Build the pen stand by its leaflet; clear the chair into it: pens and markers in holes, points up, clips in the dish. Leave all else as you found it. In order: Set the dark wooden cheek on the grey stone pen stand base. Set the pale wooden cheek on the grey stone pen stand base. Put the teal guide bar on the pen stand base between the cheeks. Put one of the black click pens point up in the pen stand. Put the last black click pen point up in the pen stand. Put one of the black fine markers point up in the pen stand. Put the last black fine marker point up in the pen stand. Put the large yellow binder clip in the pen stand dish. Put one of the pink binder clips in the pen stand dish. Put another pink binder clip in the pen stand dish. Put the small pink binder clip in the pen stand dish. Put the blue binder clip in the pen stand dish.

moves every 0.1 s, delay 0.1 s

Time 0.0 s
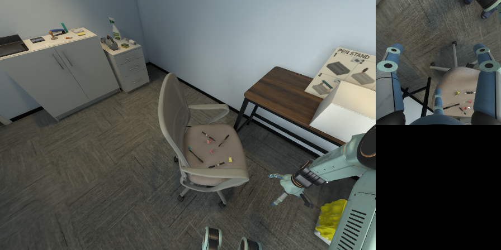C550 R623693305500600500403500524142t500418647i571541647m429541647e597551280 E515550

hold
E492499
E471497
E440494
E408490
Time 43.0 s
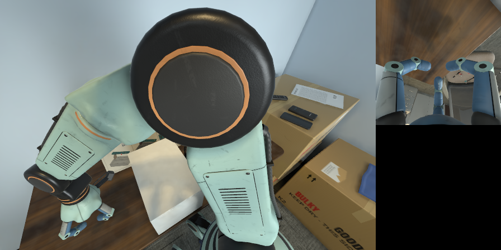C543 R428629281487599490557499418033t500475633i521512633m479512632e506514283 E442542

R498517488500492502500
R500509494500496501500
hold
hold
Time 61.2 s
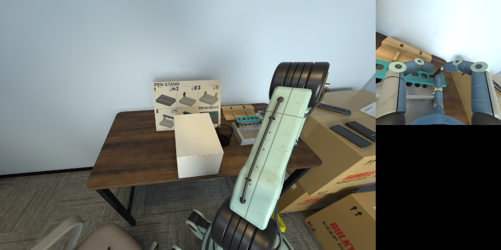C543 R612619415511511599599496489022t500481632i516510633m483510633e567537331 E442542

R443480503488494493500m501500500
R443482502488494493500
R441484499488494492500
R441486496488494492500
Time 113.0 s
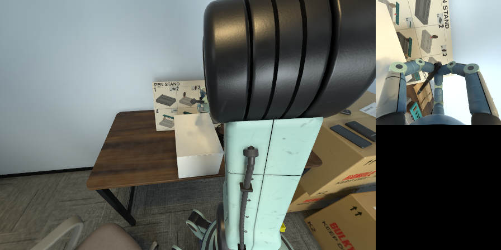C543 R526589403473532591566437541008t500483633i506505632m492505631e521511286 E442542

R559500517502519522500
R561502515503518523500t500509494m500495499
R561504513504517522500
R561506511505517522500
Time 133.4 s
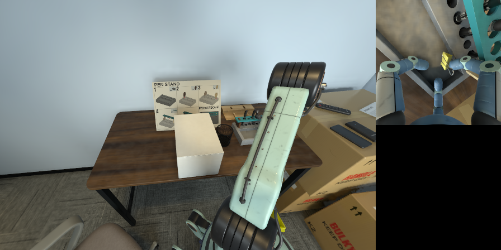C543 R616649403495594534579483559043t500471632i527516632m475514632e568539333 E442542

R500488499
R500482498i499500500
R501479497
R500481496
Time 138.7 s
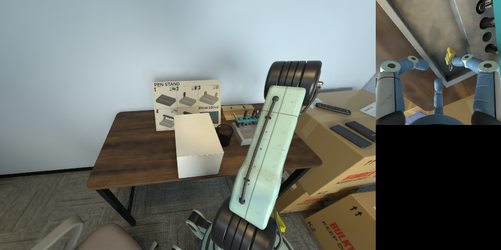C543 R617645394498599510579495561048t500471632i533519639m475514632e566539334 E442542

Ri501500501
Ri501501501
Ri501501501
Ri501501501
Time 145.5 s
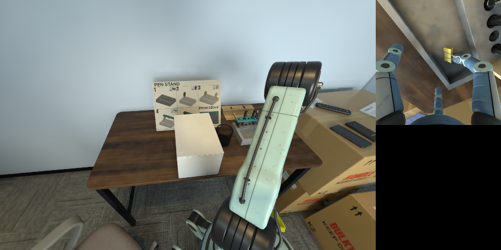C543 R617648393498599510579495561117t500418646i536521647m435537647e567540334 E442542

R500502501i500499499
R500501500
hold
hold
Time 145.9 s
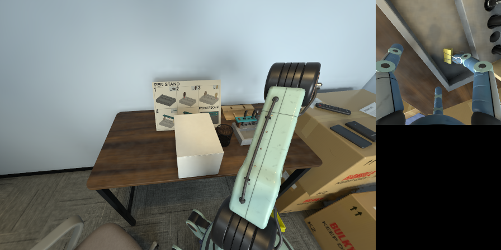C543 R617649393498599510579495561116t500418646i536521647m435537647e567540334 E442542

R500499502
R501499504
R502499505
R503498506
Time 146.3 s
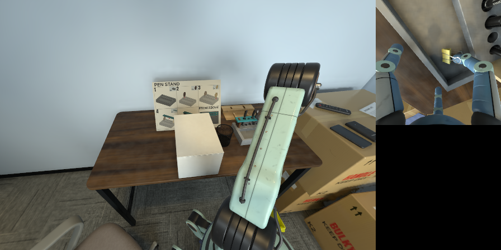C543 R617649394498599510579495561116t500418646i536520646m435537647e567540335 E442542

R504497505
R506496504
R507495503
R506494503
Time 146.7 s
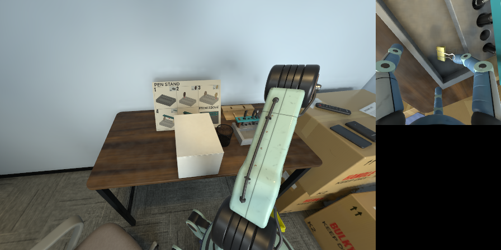C543 R619647396498599510579495561116t500418646i536520646m435537647e568541335 E442542

R505490502
R503487500
R502488499
R501492499
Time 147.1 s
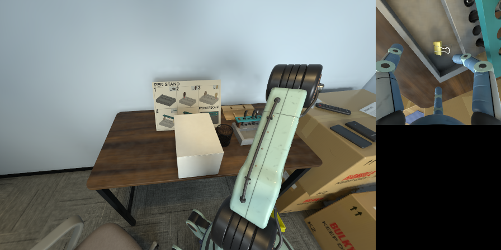C543 R621643397498599510579495561116t500418646i536520646m435537647e569541335 E442542

R500495500
R500498500
hold
hold
R495490497499500500500t500513501i492496486m510494500
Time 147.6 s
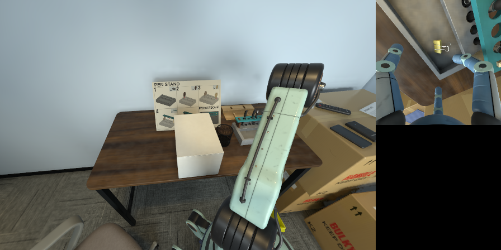C543 R621641397498599510579495561116t500418646i536520646m435537647e568540334 E442542

R489480493497499500500t500519500
R479475488495498500500t500518500i492496489m510494500
R469475485492498499500t500513499i498499496m510494499
R458474482489498499500t500510500i498498499m510494500
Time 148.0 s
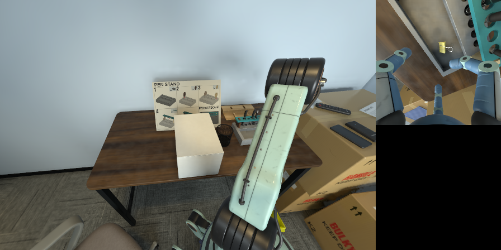C543 R616634394498600507578497563091t500436647i527516633m445532647e564536331 E442542

R451474480488498498500t500511500m511494500
R448475478488498497500t500512500i499499500m511494500
R446475477488498496500t500511499m511494497
R447476478489498496500t500512494m510494492
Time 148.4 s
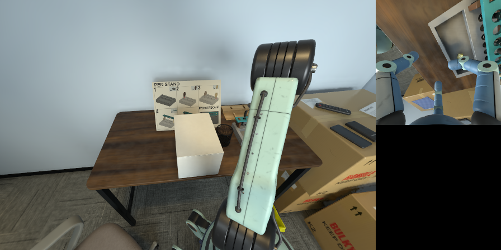C543 R596623384502600491576504565070t500449647i525514632m457525647e549526325 E442542

R447477478490498495500t500512490m512493487
R446477478492497494500t500513488m510494489
R445477479493497494500t500510493i499500500m500500501
R444477480495497495500t500506499i492496496m505497501
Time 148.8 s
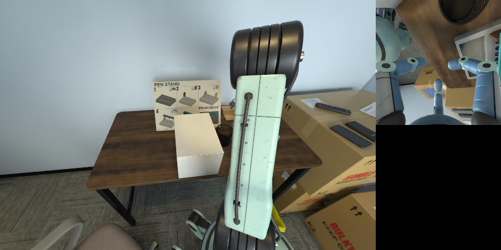C543 R574613374512597478574506567048t500465637i525514632m472516635e533519315 E442542

R444477481497497496500t500495503i499500500m503499498
R444479481499497496500t500498499i502501501m502499495
R443481481500496497500t500502497i504502502
R442483480501496498500i496498498m506496496
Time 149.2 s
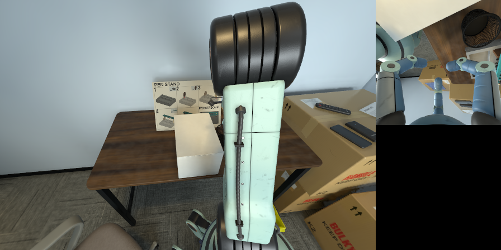C543 R550603365521595476571503570043t500467636i523513632m475515634e522514300 E442542

R441485479502496499500t500510495i487492492m515491492
R443489478502495501500t500501499i501501500m500500501
R442493475501495502500m495503503
R442497474501496502500
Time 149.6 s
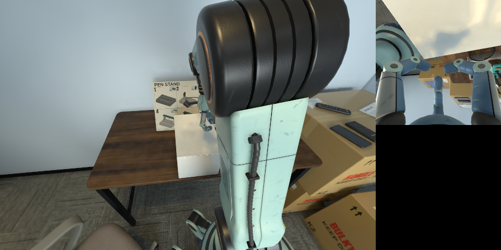C543 R526597356525595480566498575027t500475631i517510628m483510628e519511286 E442542

R443501472501496503500i504502502
R446506471499495503500
R447511470498495503500
R449518469497496503500
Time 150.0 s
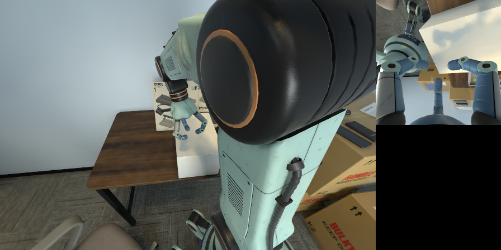C543 R502597344525595483560499580041t500471633i525514632m475514633e520510279 E442542

R451523467496497502500
R454527466496497500500
R456530465496496499500
R460533464496496499500
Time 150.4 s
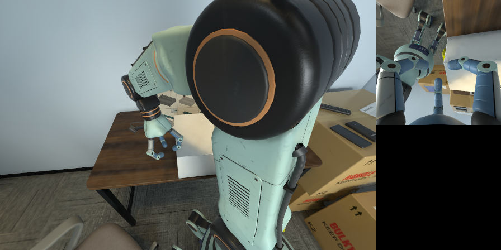C543 R481606329525595481555502583041t500471633i525514632m475514633e518511283 E442542

R462536463496497499500
R464538463497497498500
R466539462499496497500
R469540462500496498500
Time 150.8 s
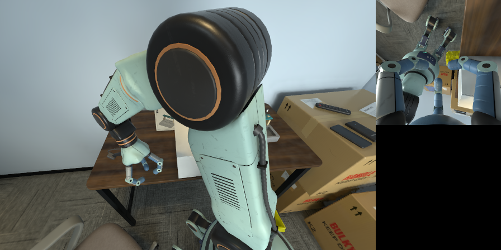C543 R465621313531593478551504586041t500471633i525514632m475514633e507515289 E442542

R470541461501496498500
R470543461501496499500
R471543461502495500500
R472543462503495501500
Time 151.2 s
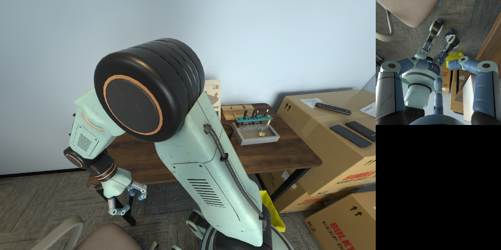C543 R453638297536591482545500589041t500471633i525514632m475514633e491522290 E442542

R472543462504495502500
R472544462504494503500
R472543462504494505500
R472542461504494507500
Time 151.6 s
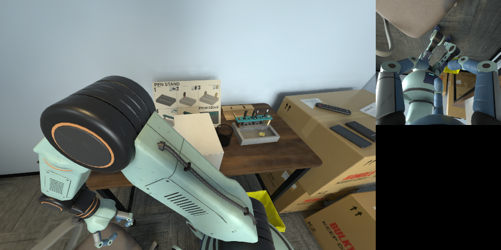C543 R441657281537593490537495593041t500471633i525514632m475514633e475532285 E442542

R472541460504493507500
R473541460503493508500
R473542458502493509500
R474540457501494510500
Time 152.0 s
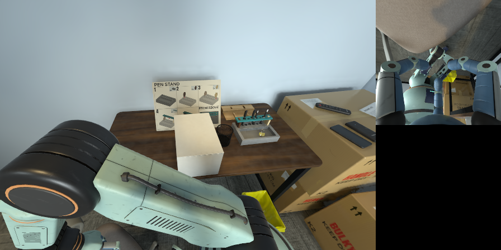C543 R428676262527596500527492596041t500471633i525514632m475514633e460548272 E442542

R476539457501494510500
R477540455500493510500
R479539455499493510500
R482537458498494509500
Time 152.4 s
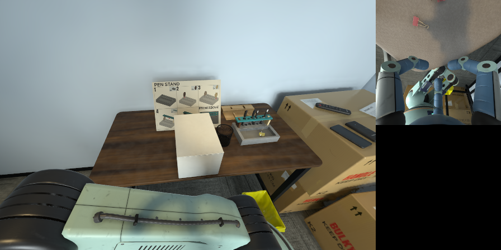C543 R419691246516599503519493598041t500471633i525514632m475514633e454557262 E442542

R485536461498495509500
R489533467498495508500
R492530472497496506500
R495526481498497504500
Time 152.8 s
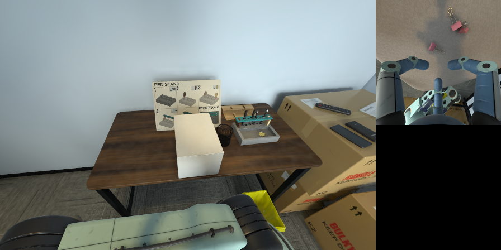C543 R412706229505600502512497599041t500471633i525514632m475514633e450570251 E442542

R498522488499498503500
R499515494499499502500
R499509498
R499504500
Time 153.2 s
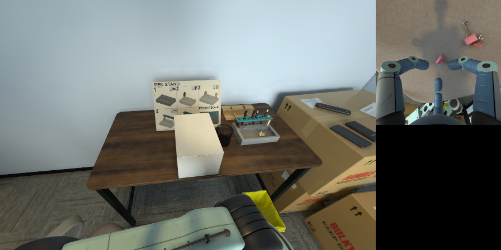C543 R411715223501600501509499600041t500471633i525514632m475514633e448578247 E442542

hold
hold
hold
R501509500
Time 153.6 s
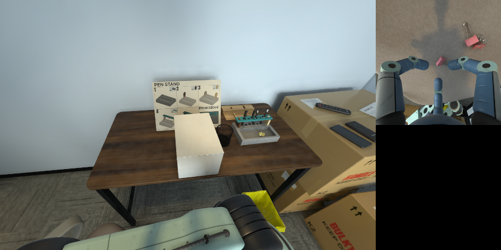C543 R411716223500600500509500600041t500471633i525514632m475514633e448579247 E442542

R502519501500499500500
R502522501
R501518500500499501500
R500515500
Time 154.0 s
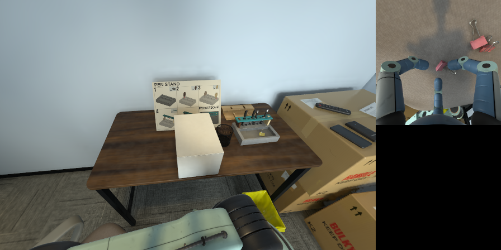C543 R411724223500600500508500600041t500471633i525514632m475514633e447584247 E442542

R500513500
R500509500
R501505500
R500503500
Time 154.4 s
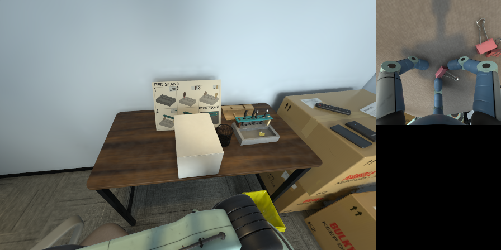C543 R411728223500600500507500600041t500471632i525514632m475514632e446589246 E442542

hold
hold
Rt500506501i496498501m504498501
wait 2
Rt500503500i496498500m504498500
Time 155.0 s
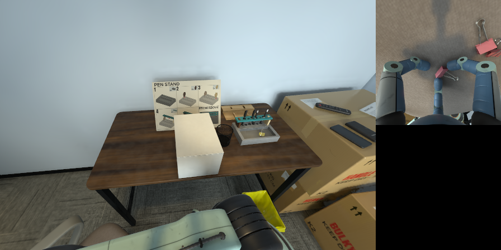C543 R411728223500600500507500600035t500476633i522513632m478513632e446589246 E442542

Ri496497500m504498500
Rt500502500m504498500
Rt500502501i500500501m499500501
Rt500503501
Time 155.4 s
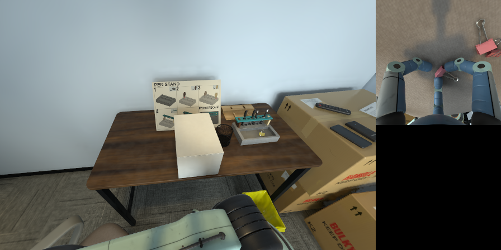C543 R411728223500600500507500600027t500479632i519511632m481511632e446589246 E442542

Rt500503500
Rt500503500
Rt500503500
Rt500503501
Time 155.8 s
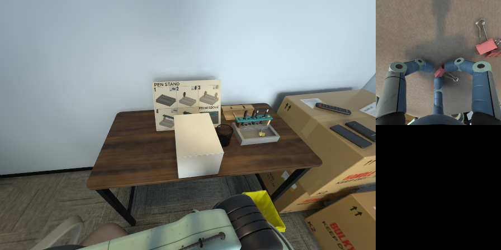C543 R411728223499600500507500600025t500482632i519511632m481511632e446589246 E442542

Rt500503501
Rt500503501
Rt500503501
Rt500503501
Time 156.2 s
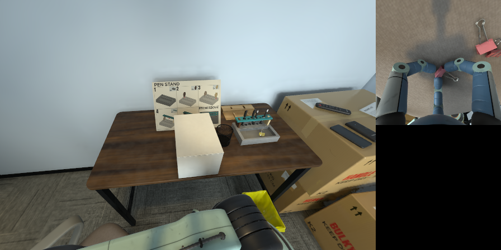C543 R411728223499600500507500600022t500486632i519511632m480511632e446589246 E442542

Rt500503501
Rt500503500
Rt500503500
Rt500504501
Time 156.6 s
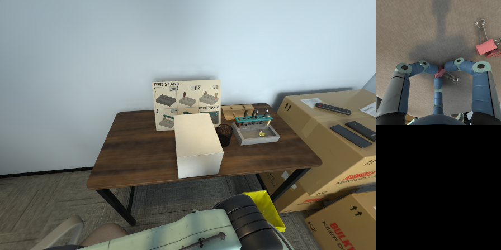C543 R411728223499600500507500600020t500491632i519511632m480511632e446589246 E442542

hold
Rt500499500m500501500
Rt500500499i497498499m503499499
Rt500502498i494496497m506497497
Rt500504497i493496496m507496496
R501502500m506497497
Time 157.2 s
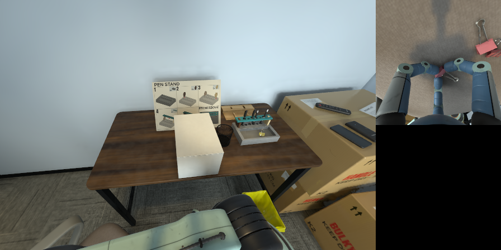C543 R411728223499600500507500600017t500493631i518510632m481511631e446589246 E442542

Rt500503498
Ri494498498
hold
hold
R500492500
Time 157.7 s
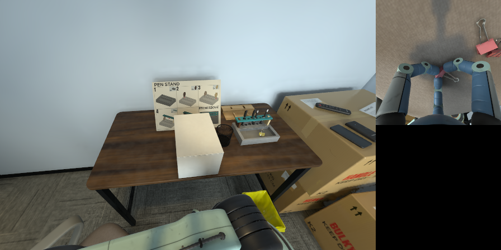C543 R411728223500600500507500600016t500494631i518509631m482510631e446590246 E442542

R500481502
R501470506500500499500i493499497
R502463512501501498500
R504458524502502496500
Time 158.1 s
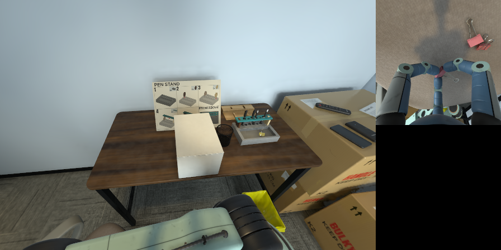C543 R412719225500600500507500600016t500494631i517510631m481510631e447583247 E442542

R508457534502503494500
R513458542502503492500i494498497
R517460546502504491500
R519462546501504491500
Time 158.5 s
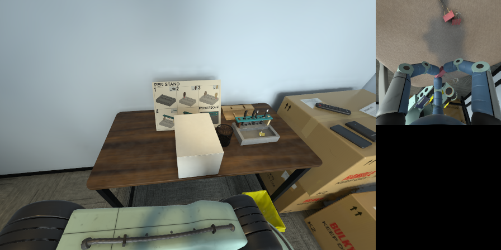C543 R417699243510599503512496599016t500494631i517510631m481510631e452562260 E442542

R520463545501504491500
R521463544500504491500
R523462545499504491500
R523461544499504492500
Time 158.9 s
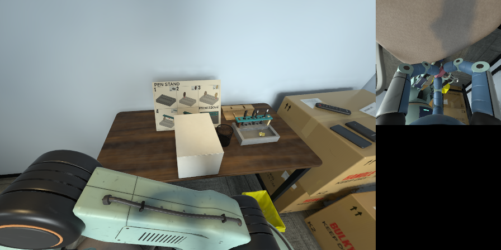C543 R425684260521598502517495598016t500494631i517510631m481510631e457552270 E442542

R523461542498504493500
R523460541497504494500
R524459542497505495500
R523458541497505496500
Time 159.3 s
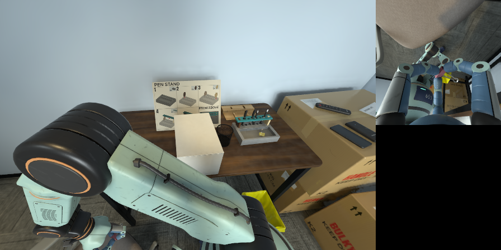C543 R435667278528596496523497597016t500494631i517510631m481510631e467539281 E442542

R522457540497504498500
R521456540497504499500m507498498
R521456540497504500500
R521456540498503502500m507498497
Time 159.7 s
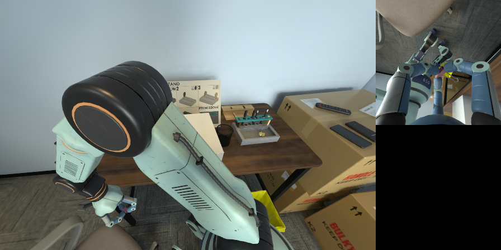C543 R444648295529595490529502596016t500494631i517510631m481510632e482527289 E442542

R523457539498503503500i493498497
R525457540499504504500
R526457540500503504500
R528459538501503504500
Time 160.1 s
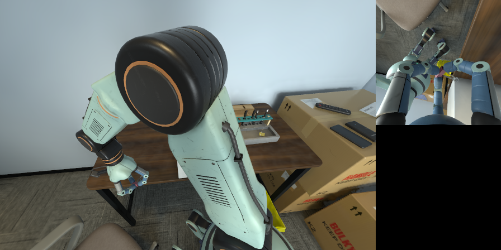C543 R455628314521597485534507594016t500494631i517510631m481510632e504516290 E442542

R531461538502503504500
R534463538503503504500
R536466538503504504500t500502499
R540469538504504504500
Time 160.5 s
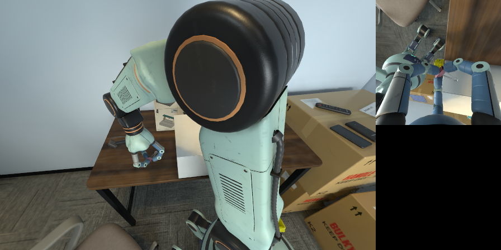C543 R468613329514598487538507592016t500493631i517510631m481510632e514512286 E442542

R544473538504504503500
R546479536504504501500
R549484536505505500500
R552490534504505500500
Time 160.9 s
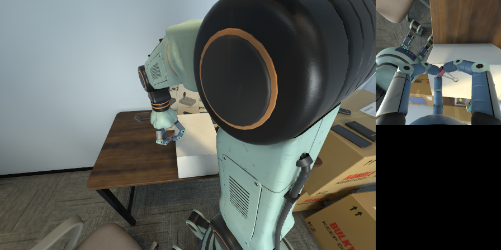C543 R486603345509599491543504590016t500493632i517510631m481510632e520510280 E442542

R554494533504506500500
R555499532504506499500
R555503530503506499500
R556506528503506500500
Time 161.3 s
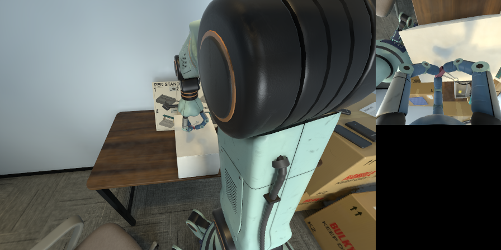C543 R509601359507600495551501586016t500493632i517510631m481510632e520510280 E442542

R557508527503506500500
R559511526503506501500
R558513525503506502500
R558515523504506502500
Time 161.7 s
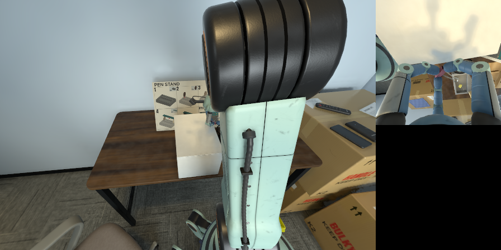C543 R533605370503600498559500581016t500493632i517510631m481510632e520511289 E442542

R557517523505506502500
R558519523507506503500
R557520523508506504500
R556521523509506504500
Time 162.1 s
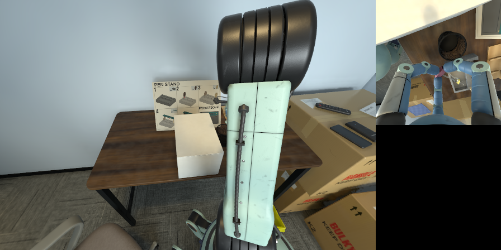C543 R557612380498600505566497575016t500493632i517510631m481510632e526514302 E442542

R556522522509506503500
R556524521510506502500
R555526520510506502500
R551527519510506501500
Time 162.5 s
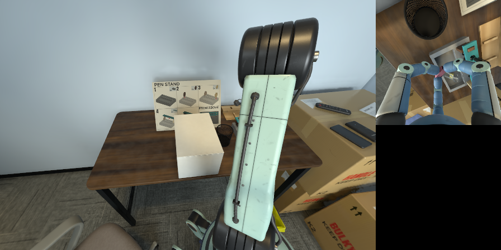C543 R581621390493598519572492569016t500493632i517510631m481510632e539519314 E442542

R546528517509506500500m508498496
R538528513508505500500
R532528511507505499500
R522526509
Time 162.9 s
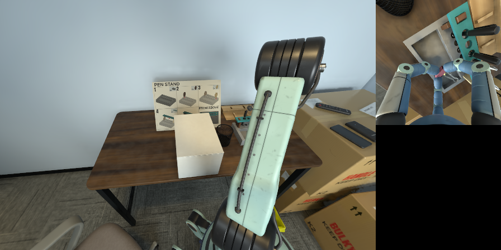C543 R599633397493595530578486562016t500493632i517510631m481510632e552526323 E442542

R513522507503502499500
R506516505
R502510502
R500505502
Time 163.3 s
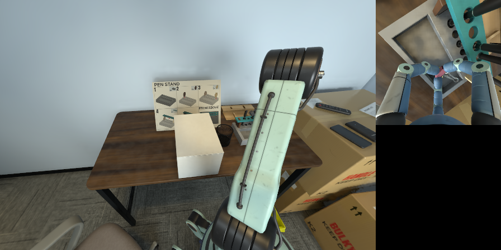C543 R604641400495594534579483559016t500493632i517510631m481510632e558531328 E442542

R500502501
hold
hold
R494504499
R487508498
